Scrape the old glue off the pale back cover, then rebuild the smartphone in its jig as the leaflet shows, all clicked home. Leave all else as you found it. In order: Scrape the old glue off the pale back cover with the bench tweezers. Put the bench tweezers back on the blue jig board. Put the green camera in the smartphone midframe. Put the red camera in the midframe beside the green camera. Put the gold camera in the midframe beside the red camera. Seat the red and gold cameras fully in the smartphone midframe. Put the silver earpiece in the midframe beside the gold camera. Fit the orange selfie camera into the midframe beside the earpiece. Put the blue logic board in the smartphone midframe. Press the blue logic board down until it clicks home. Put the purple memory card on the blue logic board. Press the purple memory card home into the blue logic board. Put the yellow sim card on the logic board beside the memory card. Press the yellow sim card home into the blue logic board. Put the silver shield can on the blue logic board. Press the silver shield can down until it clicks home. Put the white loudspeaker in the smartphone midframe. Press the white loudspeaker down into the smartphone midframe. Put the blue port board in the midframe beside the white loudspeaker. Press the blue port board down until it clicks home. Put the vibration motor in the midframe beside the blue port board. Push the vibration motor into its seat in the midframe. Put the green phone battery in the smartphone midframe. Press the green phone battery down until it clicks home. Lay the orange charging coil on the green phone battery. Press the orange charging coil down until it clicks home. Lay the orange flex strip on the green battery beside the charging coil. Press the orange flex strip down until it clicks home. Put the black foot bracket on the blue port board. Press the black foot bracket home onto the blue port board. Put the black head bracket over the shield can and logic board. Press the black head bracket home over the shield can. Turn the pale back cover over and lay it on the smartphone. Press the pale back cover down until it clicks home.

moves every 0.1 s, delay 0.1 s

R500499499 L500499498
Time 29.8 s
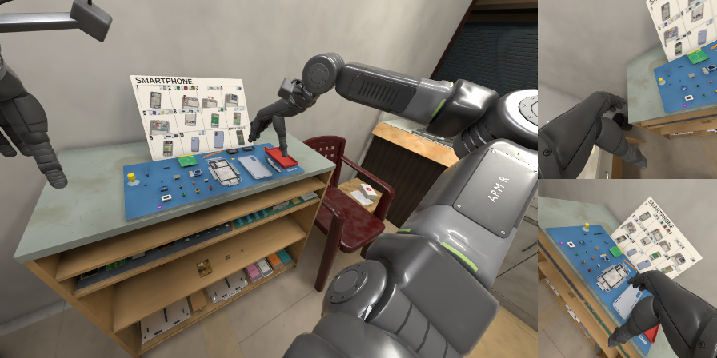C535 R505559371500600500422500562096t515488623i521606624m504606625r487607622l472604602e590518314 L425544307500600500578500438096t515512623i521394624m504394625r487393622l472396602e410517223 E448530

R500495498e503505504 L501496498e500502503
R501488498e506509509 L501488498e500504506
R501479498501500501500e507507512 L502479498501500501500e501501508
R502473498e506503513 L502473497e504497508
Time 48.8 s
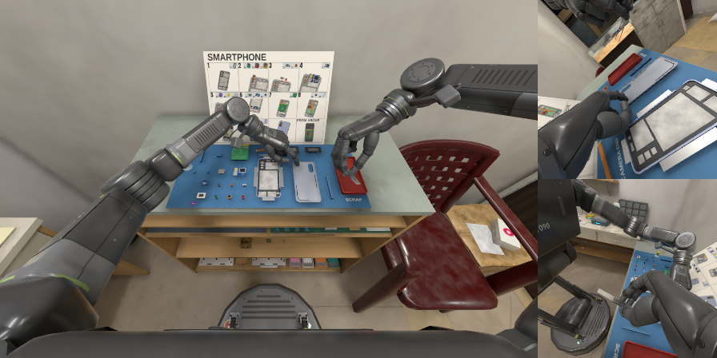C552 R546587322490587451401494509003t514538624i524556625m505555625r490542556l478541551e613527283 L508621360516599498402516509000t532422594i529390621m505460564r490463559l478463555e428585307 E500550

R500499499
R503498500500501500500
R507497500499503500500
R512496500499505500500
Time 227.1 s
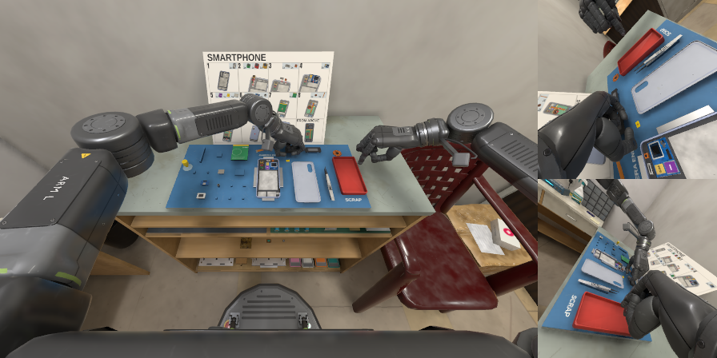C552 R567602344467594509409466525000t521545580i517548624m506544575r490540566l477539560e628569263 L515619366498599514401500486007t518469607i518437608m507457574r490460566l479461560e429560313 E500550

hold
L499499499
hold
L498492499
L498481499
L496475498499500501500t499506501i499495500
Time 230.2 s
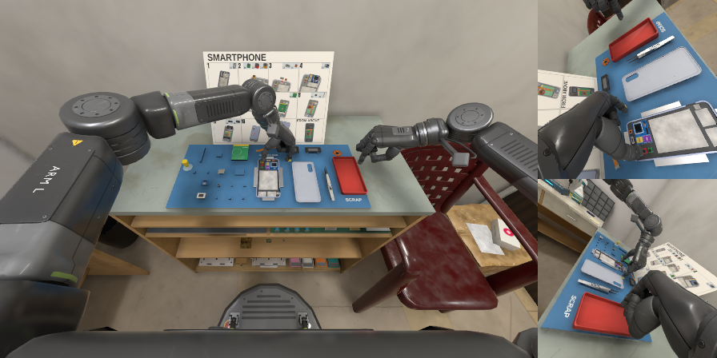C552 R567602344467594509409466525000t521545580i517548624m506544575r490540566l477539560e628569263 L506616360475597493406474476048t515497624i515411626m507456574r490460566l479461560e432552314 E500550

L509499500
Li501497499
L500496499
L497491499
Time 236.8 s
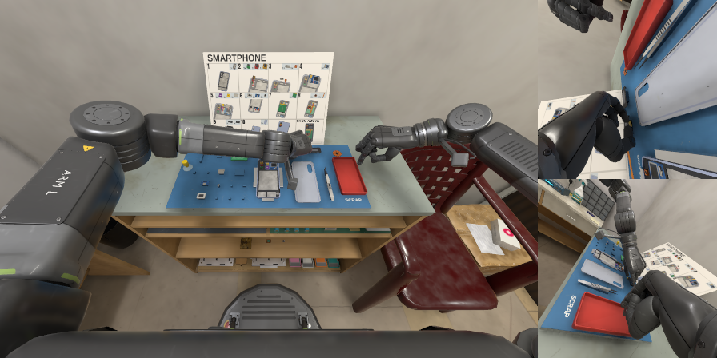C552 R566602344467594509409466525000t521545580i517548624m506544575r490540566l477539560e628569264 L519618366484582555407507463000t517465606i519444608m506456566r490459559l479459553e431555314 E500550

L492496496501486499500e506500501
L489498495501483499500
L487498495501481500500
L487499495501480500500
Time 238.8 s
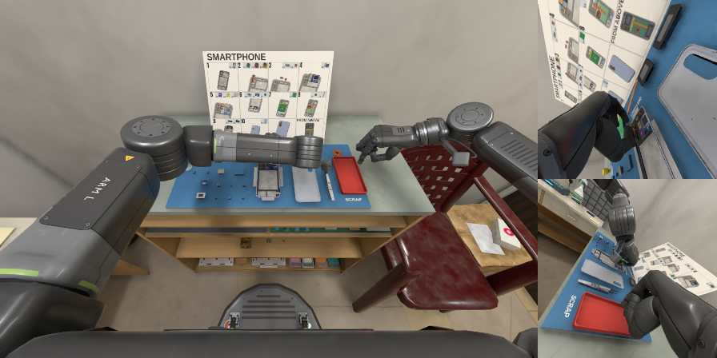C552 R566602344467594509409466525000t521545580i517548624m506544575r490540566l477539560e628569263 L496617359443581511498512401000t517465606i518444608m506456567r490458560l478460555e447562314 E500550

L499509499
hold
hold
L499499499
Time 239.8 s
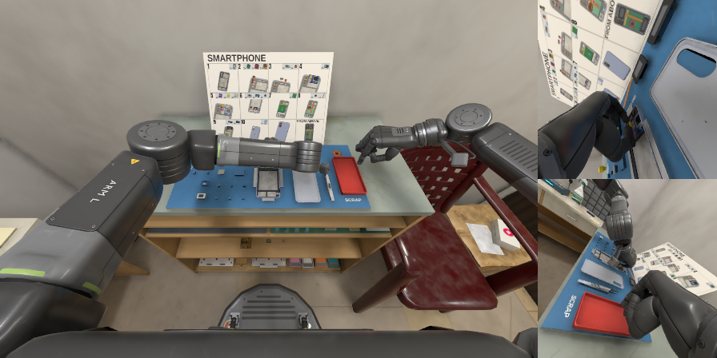C552 R566603344467594509409466525000t521545580i517548624m506544575r490540566l477539560e628569264 L496621359442581509500512401000t517465606i518444608m506456567r490458560l478460555e448564314 E500550

Li500501500
Lt500501500i500499500m500500499
Lt500501500i500498500m500500499
Lt500503500i500497500
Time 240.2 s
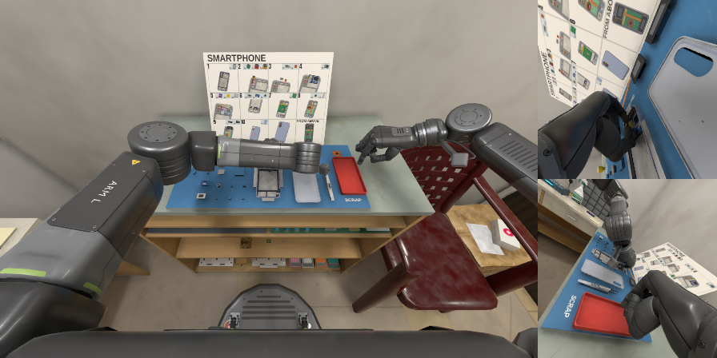C552 R566603344467594509409466525000t521545580i517548624m506544575r490540566l477539560e628569264 L496621359442581510500512401001t517465606i518444608m506456567r490458560l478460555e448565314 E500550

Lt500503500i499495500m500500502r500500502l500500502
Lt500502500m500500505r500502503
Lm500500506r500502503
Lm500500505r500501503l500500502
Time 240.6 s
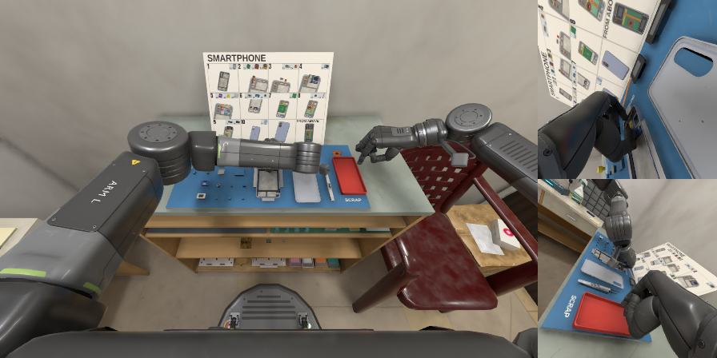C552 R566603344467594509409466525000t521545580i517548624m506544575r490540566l477539560e628569264 L496621359442581510500512401006t517468606i518438608m506456570r490460562l478460556e448565314 E500550

L499497498
R496499499 L498494498t501503500i500498499m500500502r500500502
R482499502 L493486497500500497500i500497499r500500502l501500501
R466499506 L484481495499500493500t500503500
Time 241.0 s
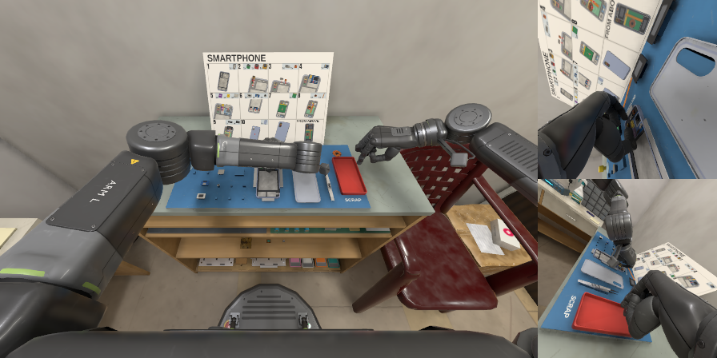C552 R566603344467594509409466525000t521545580i517548624m506544575r490540566l477539560e628569264 L495620359443581510500512401007t517469606i518437608m506456574r490460565l478460558e447564314 E500550

R451498510 L464484492498499485500
R443498511 L446492488497498478500l500501501e419499491
R440498511e480506531 L436497486497498474500e406502479
R440499511e477504532 L436498484497498473500e406505467
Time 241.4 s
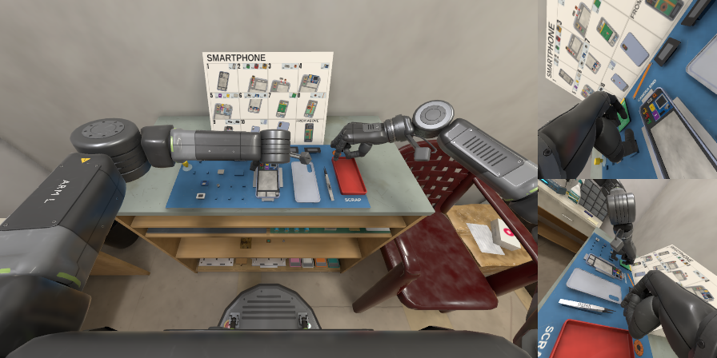C552 R546602348467594509409466525000t521545580i517548624m506544575r490540566l477539560e623572272 L481615355462592507504509400011t517471606i518435607m506456574r490460566l479460559e427562313 E500550

R441498511e474504533 L439498484497499474500e412505455
R441499511e471505534 L445500485497499476500e423505450
R442498512e468503534 L462505490498499483500
R442499512e465502533 L479512495498499491500
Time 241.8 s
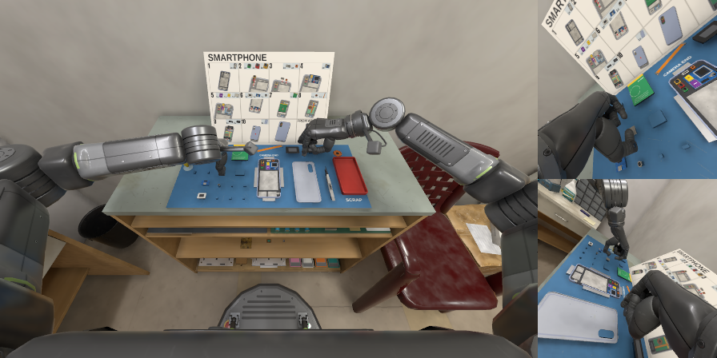C552 R524602353467594509409466525000t521545580i517548624m506544575r490540566l477539560e614574285 L460615349495600503507503400011t517471606i518435607m506456574r490460566l478461559e393564297 E500550

R444499512e463501531 L493511498499500497500
R448501511e463501527
R463507507e473504517
R478515503e483508508
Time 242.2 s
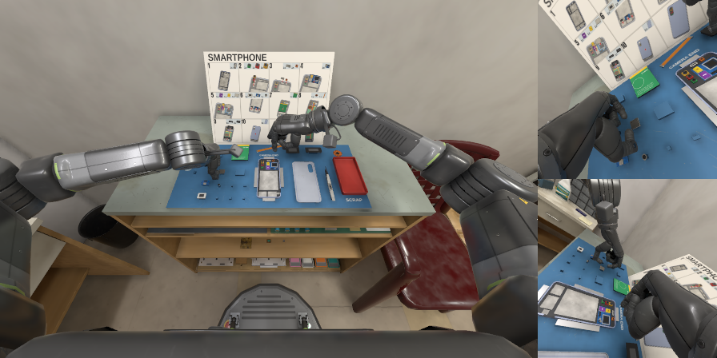C552 R502603358467594508409466525000t521545580i517548624m506544575r490540566l477539560e599574298 L457619349500600502508502400011t517471606i518435607m506456574r490460566l478461559e386566290 E500550

R493522500e493512501
R499523499e497512498
R501522499
R501521499
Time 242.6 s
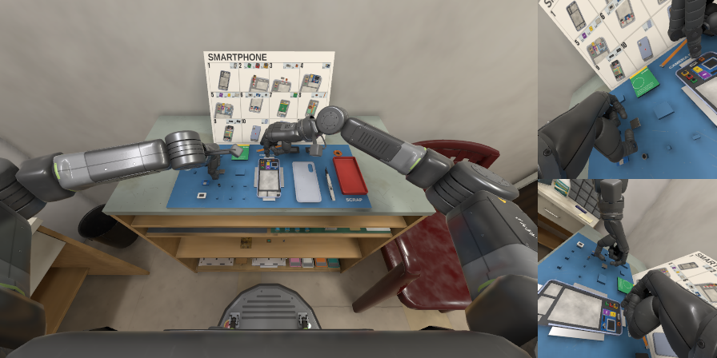C552 R499611358467594509409466525000t521545580i517548624m506544575r490540566l477539560e595578300 L457619349500600502508502400011t517471606i518435607m506456574r490460566l478461559e386565291 E500550

R500513499
hold
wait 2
R501499499
hold
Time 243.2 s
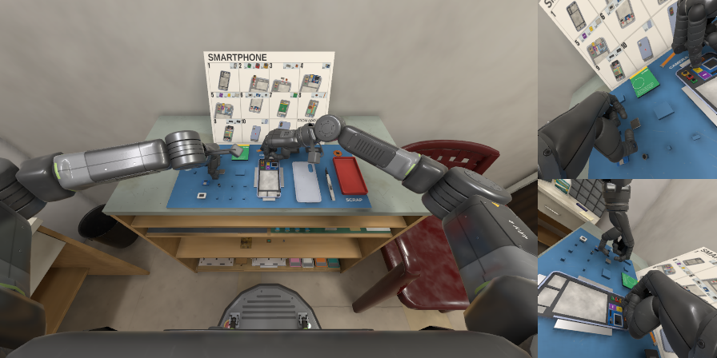C552 R499616358467594509409466525000t521545580i517548624m506544575r490540566l477539560e594581299 L457619349500600502508502400011t517471606i518435607m506456574r490460566l478461559e386565291 E500550

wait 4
R502499499 L502499499
hold
hold
hold
R500503500 L504501500500499500500
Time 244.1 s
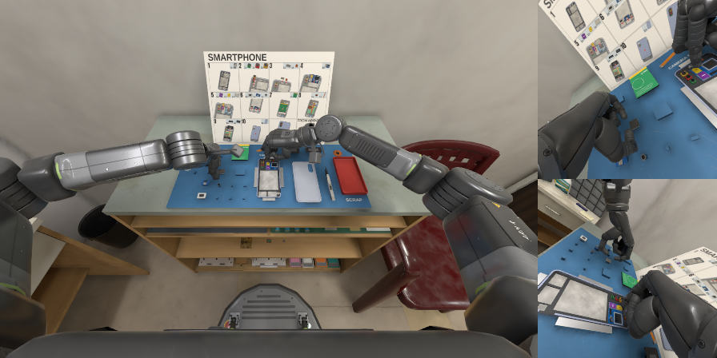C552 R499616358467594509409466525000t521545580i517548624m506544575r490540566l477539560e595581298 L458619349500600502508502400011t517471606i518435607m506456574r490460566l478461559e387566291 E500550

R500508501 L507504501
R500510501 L507506501
R501508500 L504506501
R501505499500499500500i500503501
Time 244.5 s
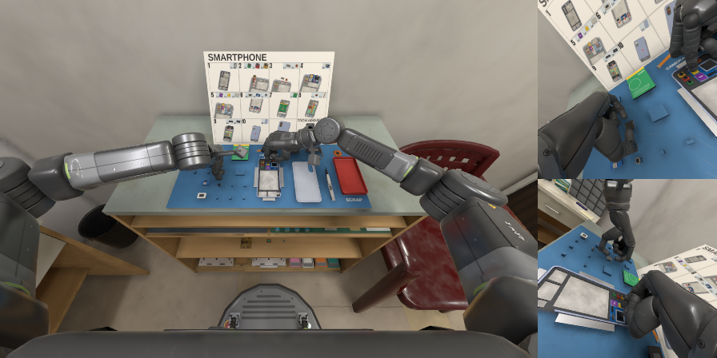C552 R499618359467594509409466525000t521545580i517548624m506544575r490540566l477539560e594582298 L459621349500600502509502400011t517471606i518435607m506456574r490460566l478461559e388567292 E500550

L500501499
R500505499
Lt500497500i500502500
Ri499502501 Lt500495500i500505500
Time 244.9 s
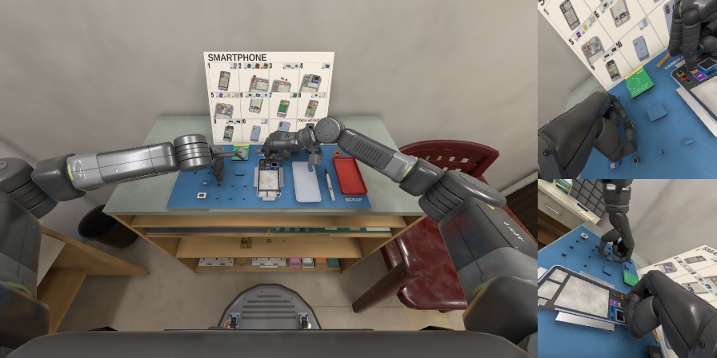C552 R499619359466594509409465524000t521545580i517548624m506544575r490540566l477539560e593583298 L460622350500600502509502400011t517471606i518435607m506456574r490460566l478461559e389567293 E500550

hold
Ri499501500 Li500505500
Ri500498499 Lt500501500i500501500
Lt501501499i501502499m500500499r500499499
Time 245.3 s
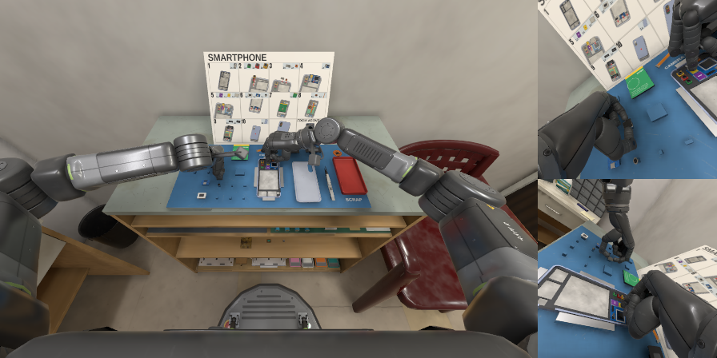C552 R499619359466594509409465524000t521545580i517548624m506544575r490540566l477539560e593583298 L460622349500600502509502400005t517468607i518439608m506456574r490460566l478461559e389567293 E500550

R501504499i500499500 Lt501499498i501503498m500500497r500500497l501500497
R501498499 Lt501498499i501504499
R501490499i500498499 Lt500497499i500503499m500500497r500500497
R500480499i500500499 Lm500500497r500500497l500500498
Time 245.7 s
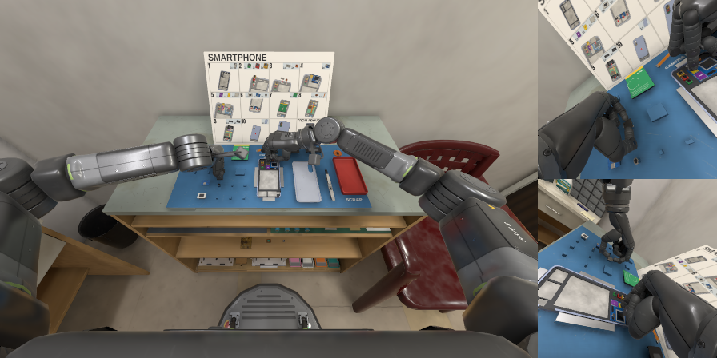C552 R499618359467594509409466524000t521545580i517547624m506544575r490540566l477539560e594583298 L460622349500600502509502400005t518468606i519439608m506456571r490460563l479461557e389567293 E500550

R502473499i500501500 Lm500500497l500499498
R510475497i500500501 Lm500500497r500499498
R521479495e517488493
R535487492i500499500e526492485
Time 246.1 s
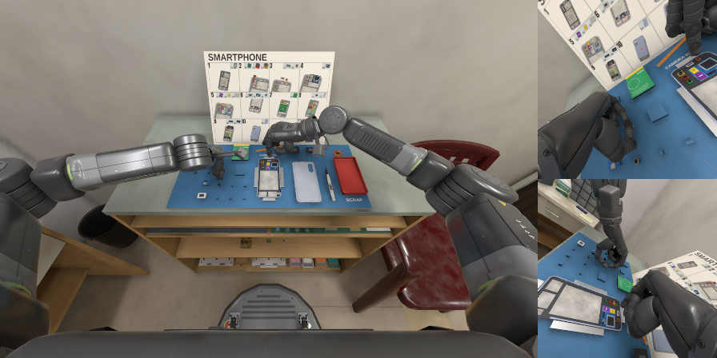C552 R501610359467594509409466524000t521545580i517547624m506544575r490540566l477539560e595579299 L460622349500600502509502400005t518468606i518439608m506456568r490460561l479460555e389567292 E500550

R546494491i500501500e530496479 Li501504498m500500499r500499498l500500499
R551500491e532500474
R549500491e528499475 L501499499
R539501492
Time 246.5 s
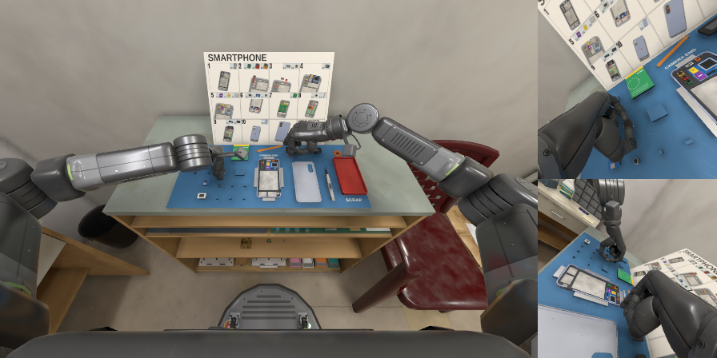C552 R519608356467594509409466524000t521544580i518546624m506544575r490540566l477539560e606577291 L460622349500600502509502400005t518468606i518439608m506456567r490459559l478460554e388567292 E500550

R526502494
R513502497
R505501499
hold
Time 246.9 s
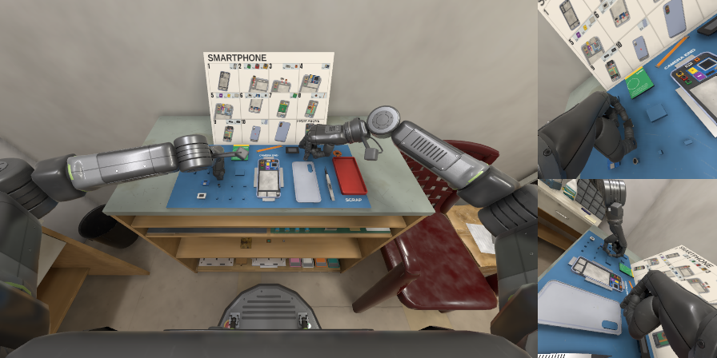C552 R528609354467594509409466524000t521544580i518546624m506544575r490540566l477539560e613577285 L460622349500600502509502400005t518468606i518439608m506456567r490459559l478460554e388567293 E500550

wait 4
R499499499
hold
R499499499
hold
hold
L501487499
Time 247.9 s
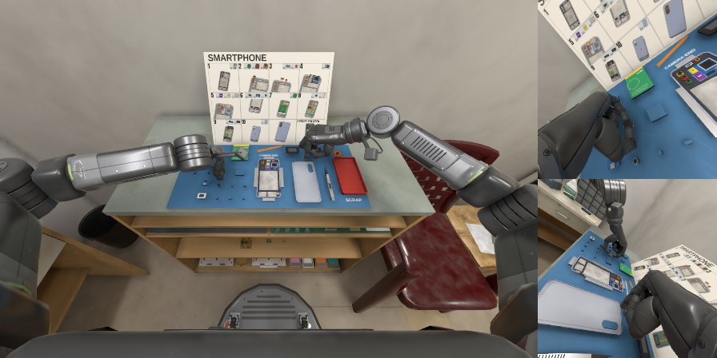C552 R528609354467594509409466524000t521544580i518546624m506544575r490540566l477539560e613577285 L460622349500600502509502400005t518468606i518439608m506456567r490459559l478460554e389567293 E500550

L505477500
L523478504501500500500
L541488507502500500500
L554496509502500500500e546502532
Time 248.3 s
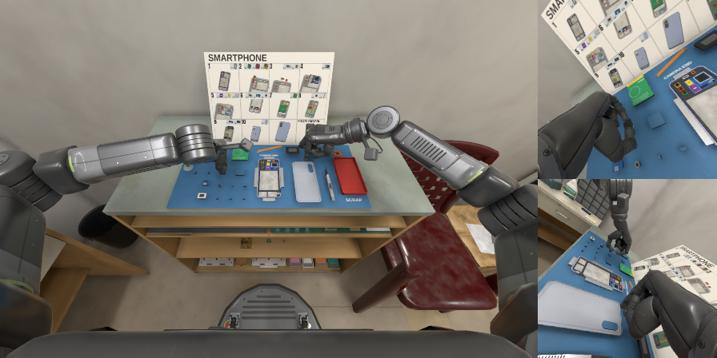C552 R528609354467594509409466524000t521544580i518546624m506544575r490540566l477539560e613577285 L465616351500600502509502400005t518468606i518439608m506456567r490459559l478460554e391565295 E500550

L557498510503500500500e549502530
L558498511503500500500e553502527
L557499510503501500500e553504522
L552500508503501500500e550503517
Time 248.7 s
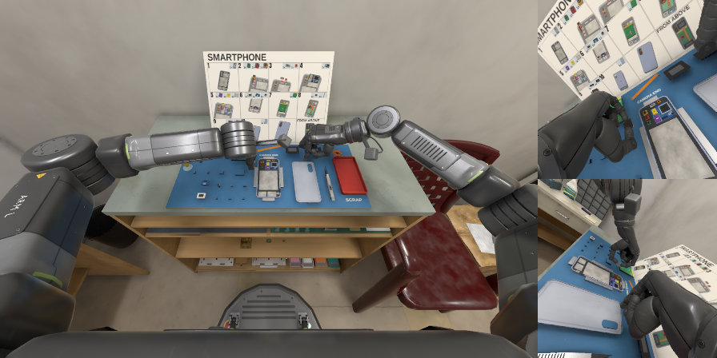C552 R528609354467594509409466524000t521544580i518546624m506544575r490540566l477539560e612577285 L487615355500600506509506401005t518468606i518439608m506456567r490459559l478460554e409566306 E500550

L543502506503500500500
L526505504
L513510502
L503512501
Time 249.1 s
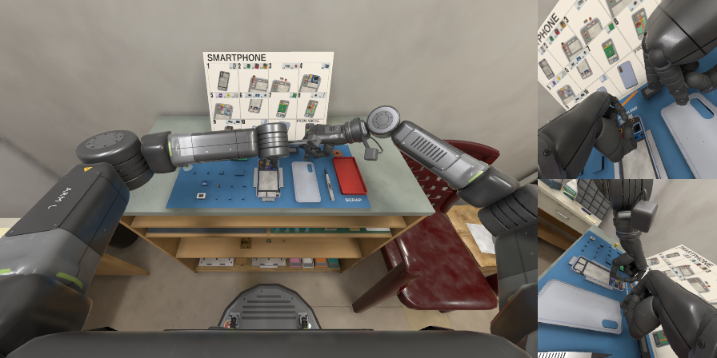C552 R528609354467594509409466524000t521544580i518546624m506544575r490540566l477539560e612577285 L502617358499600508508508401005t518468606i518439608m506456567r490459559l478460554e426568312 E500550

L500512499
L499508499
hold
hold
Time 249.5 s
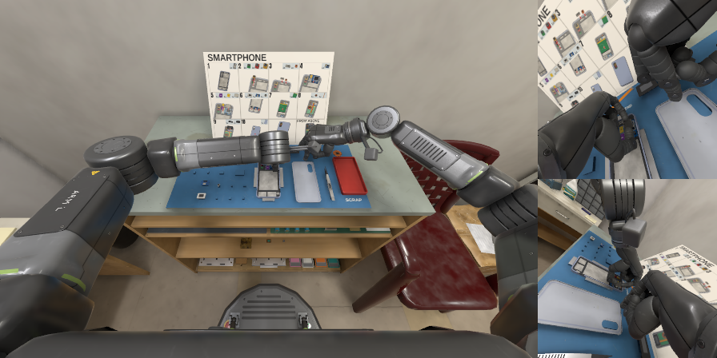C552 R528609354467594509409466524000t521544580i518546624m506544575r490540566l477539560e612577285 L503621358500600508508508401005t518468606i518439608m506456567r490459559l478460554e427571311 E500550

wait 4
L498498499
hold
hold
L499499499
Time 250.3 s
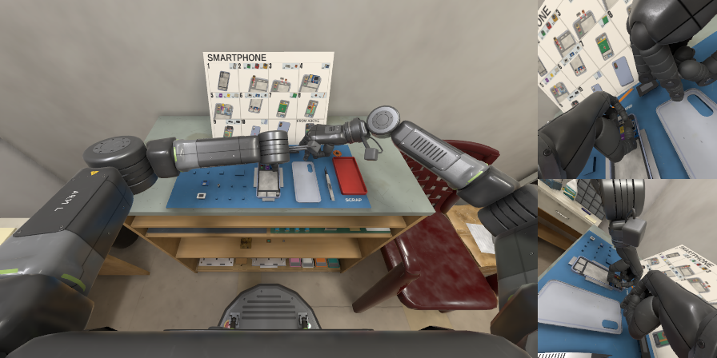C552 R528609354467594509409466524000t521544580i518546624m506544575r490540566l477539560e612577285 L503621358500600508508508401005t518468606i518439608m506456567r490459559l478460554e427571311 E500550

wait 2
L499499498500504500500
L499499498500508500500
L499499498500510500500
L499499499500508500500
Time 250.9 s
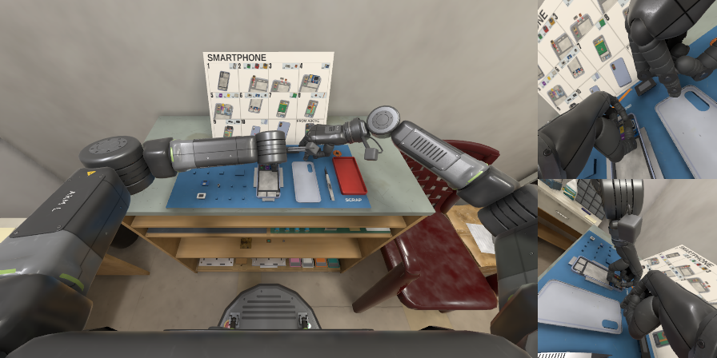C552 R528609354467594509409466524000t521544580i518546624m506544575r490540566l477539560e612577285 L503621358500600508502508400005t518468606i518439608m506456567r490459559l478460554e426571311 E500550

L499499499501505500500
hold
L499499499500501499500t499498499
L499499499
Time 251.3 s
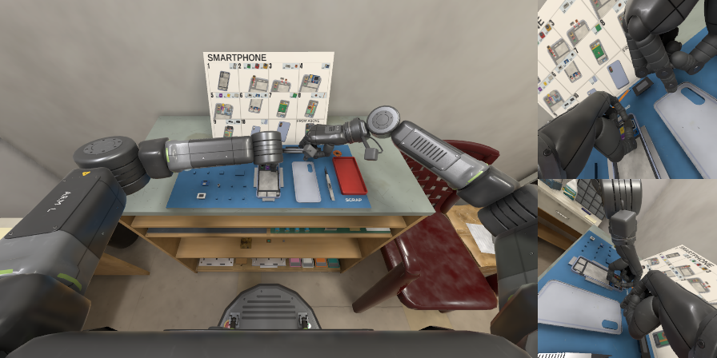C552 R528609354467594509409466524000t521544580i518546624m506544575r490540566l477539560e612577285 L503621358500600509496509401005t518468606i518439608m506456567r490459559l478460554e424571310 E500550

hold
hold
L499500499500501500500
L500501499500502500500
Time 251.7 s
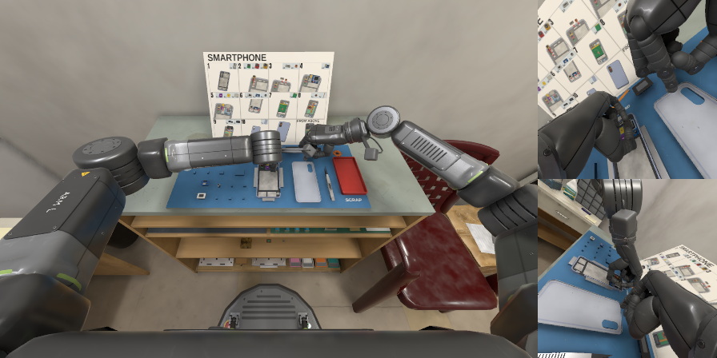C552 R528609354467594509409466524000t521544580i518546624m506544575r490540566l477539560e612577285 L503621358501600508495509400005t517468607i518439608m506456567r490459559l478460554e423571310 E500550

L499502499
L499501499i501503499
L499501499t500499500i500501500
Lt500501500i500499500
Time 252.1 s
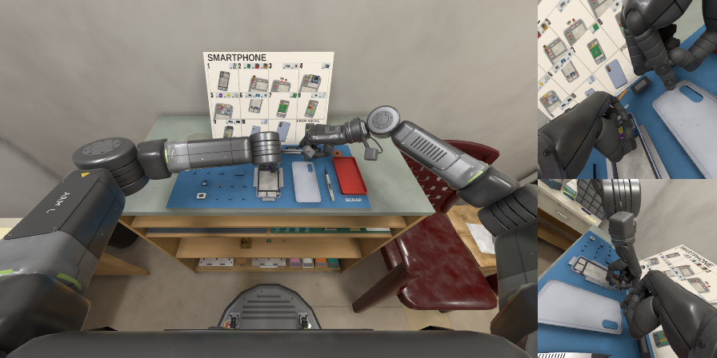C552 R528609354467594509409466524000t521544580i518546624m506544575r490540566l477539560e612577285 L503622357501600508493508401005t517468607i519439608m506456567r490459559l478460554e423571310 E500550

Lt500502500i499498500
Lt500503500i500497500
Li499497500m500500503r500500502l500500502
Lm500500505
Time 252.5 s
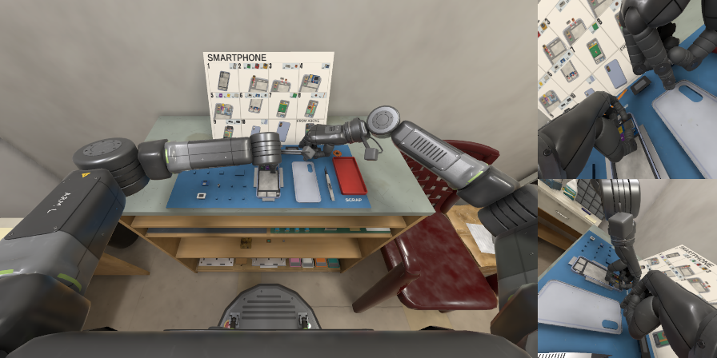C552 R528609354467594509409466524000t521544580i518546624m506544575r490540566l477539560e612577285 L503622357501600508493508401008t517470607i518437608m506456567r490459559l478460554e423571310 E500550

Lm500500506
L499498499r500500502l500500502
L499497498m500500503e500495501
L499493498r500500502
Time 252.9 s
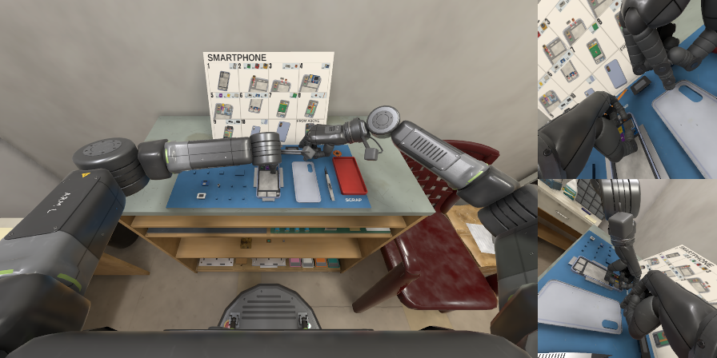C552 R528609354467594509409466524000t521544580i518546624m506544575r490540566l477539560e612577285 L503622357501600508493508401010t517471607i517436608m506456573r490459562l478460556e423571310 E500550

L498484498r500500502l501500502
R496499499 L494477496t500501500i500499500r500500502
R484498501 L481479489500499500500r500500502
R470498504 L465488480499497500500l500501501
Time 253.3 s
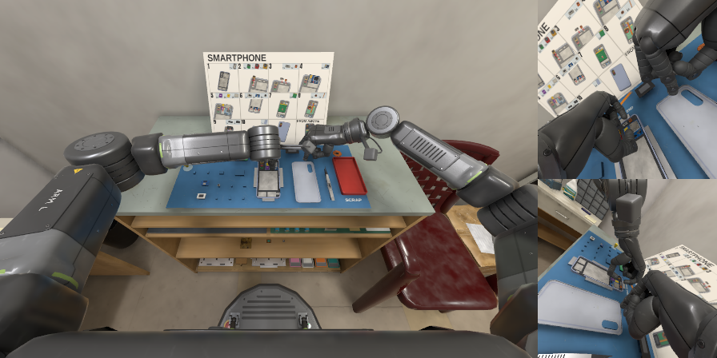C552 R527609354467594509409466524000t521544580i518546624m506544575r490540566l477539560e612577285 L501616356501600509494509401010t517471607i517435608m507456574r490459564l479460558e422568311 E500550

R455499506 L453495474498496500500r500501501e459495486
R449500507 L450499472498496500500r500501501
R456504505e474501521 L449499472498497501500
R470509504 L451500472498497501500
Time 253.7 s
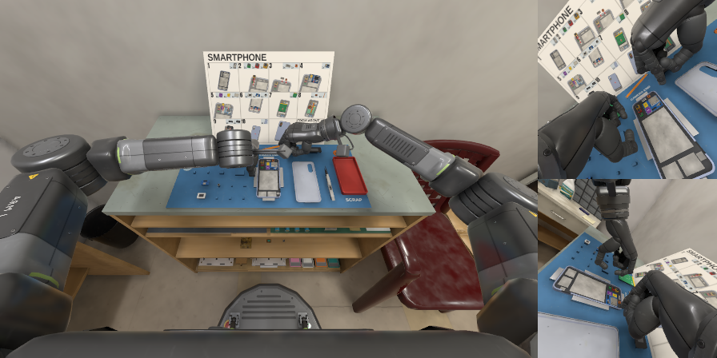C552 R511609357467594508409466524000t521544580i518546624m506544575r490540566l477539560e604578293 L484614347501600507498507400011t517472607i517435608m507456574r490460565l478461559e407566305 E500550

R485515501 L450499471498496501500
R495518499 L451500471498496500500
R500512499 L451499472498496500500e457493463
L451499472497497500500e459491459
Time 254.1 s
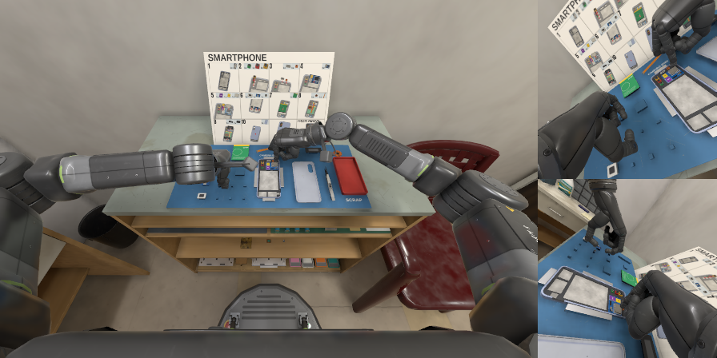C552 R505615357467594508409466524000t521544580i518546624m506544575r490540566l477539560e599580296 L465614336500600505503505400011t517472607i517435608m507456574r490460566l478461559e390565294 E500550

R500500500 L453500473498497501500e464491458
L460502477498497501500
L474508485
R501499499 L488513493499499500500
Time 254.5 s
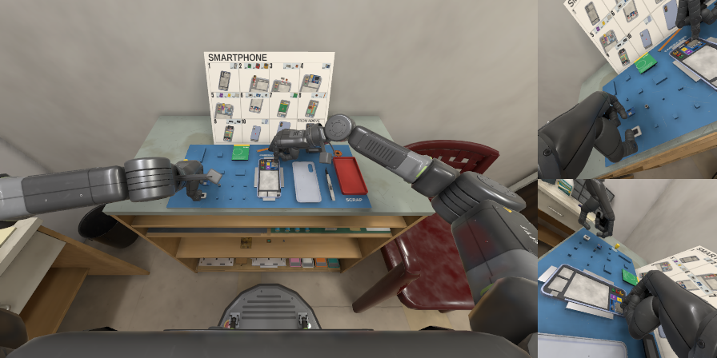C552 R505616358467594509409466524000t521544580i518546624m506544575r490540566l477539560e599581296 L448615326500600503508503400011t517472607i517435608m507456574r490460566l478461559e375562278 E500550

L498511497
hold
hold
hold
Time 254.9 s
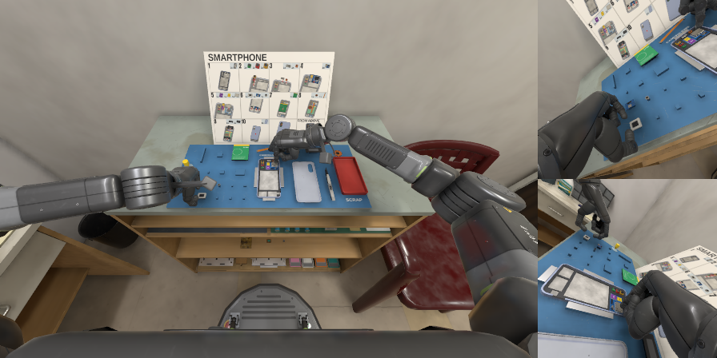C552 R505616358467594509409466524000t521544580i518546624m506544575r490540566l477539560e598581296 L446618325500600502508502400011t517472607i517435608m507456574r490460566l478461559e373563274 E500550

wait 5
L502499500
R501499499
hold
hold
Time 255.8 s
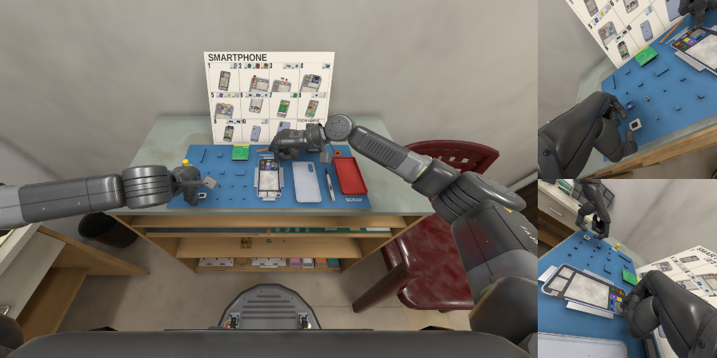C552 R505616358467594509409466524000t521544580i518546624m506544575r490540566l477539560e598581296 L446618326500600502508502400011t517472607i517435608m507456574r490460566l478461559e373564275 E500550

hold
R500504499 L504501499
R500508500 L507504499
R500511500 L507507499
R501509500 L504507499
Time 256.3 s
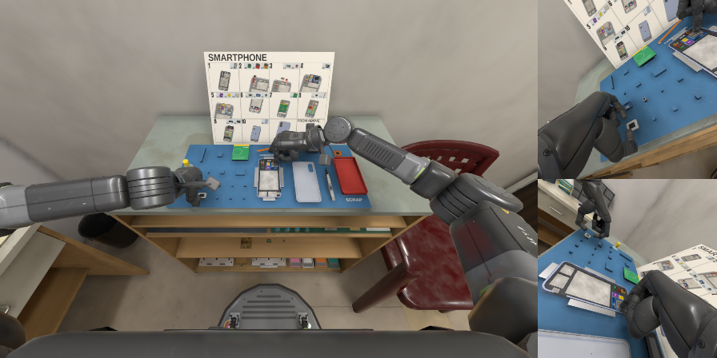C552 R505618358467594509409466524000t521544580i518546624m506544575r490540566l477539560e598582296 L448620326500600502508502400011t517472607i517435608m507456574r490460566l478461559e374564276 E500550

R502512498
R502515498i500501500
hold
Ri499501500 Lt500497500i500503500
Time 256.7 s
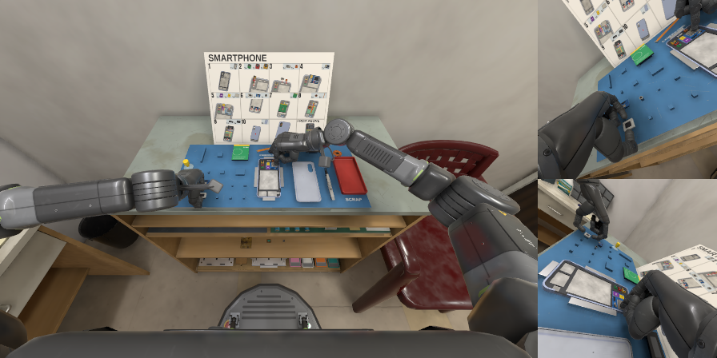C552 R505619359466593510410464524000t520544580i518546624m506544575r490540566l477539560e598583296 L448621326500600502508502400011t517472607i517435608m507456574r490460566l478461559e375566277 E500550

R501514499 Lt500495500i500506500
hold
Lt500497500i501506500
Lt500501499i500501499
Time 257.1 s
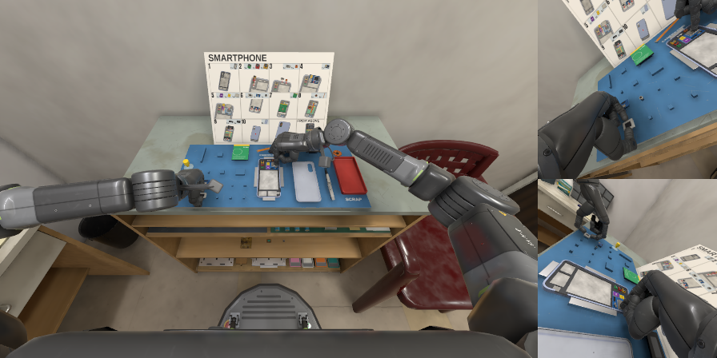C552 R505619359465593510410464524000t520544580i518546624m506544575r490540566l477539560e598584296 L448621326500600502508502400005t517468607i518439609m507456574r490460566l478461559e375566277 E500550

Lt501500498i501503497m500500499r500500499l501500499
Ri499502501 Lt501499498i501503497m500500497r500500497l501500497
Lt501497499i501504499
R501513499 Lt500497499m500500497r500500497
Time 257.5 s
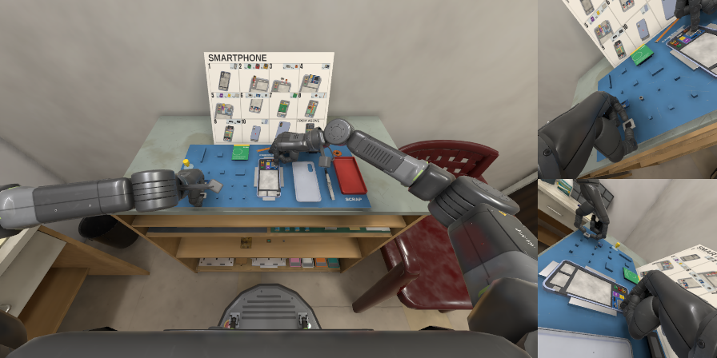C552 R505618359465593510410464524000t520544580i518546624m506544575r490540566l477539560e598584296 L448621326500600502508502400006t518469606i518440607m507456572r490460564l479461557e375566277 E500550

R501508500i499504501 Lm500500497r500500497l500499498
R500502500i499504501 Lm500500497
R500496500i499504501 Lm500500497r500499498l500499498
R499490500i499505501
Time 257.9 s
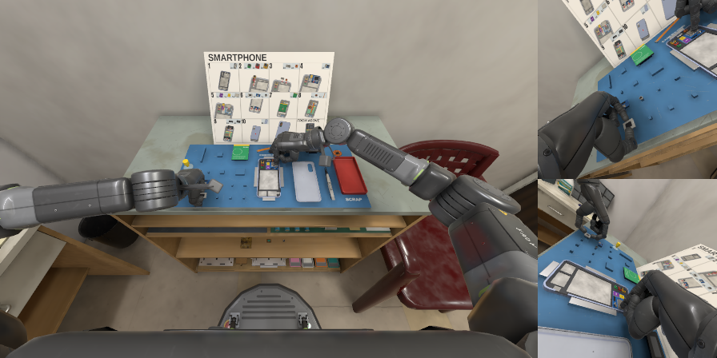C552 R505618358466594509409465524000t521544580i517547624m506544575r490540566l477539560e598583296 L448621326500600502508502400005t518468607i518440609m507456568r490460561l479460555e375565277 E500550

R500480500e503487503
R503473499i500502501
R515474496
R530482493i500501500
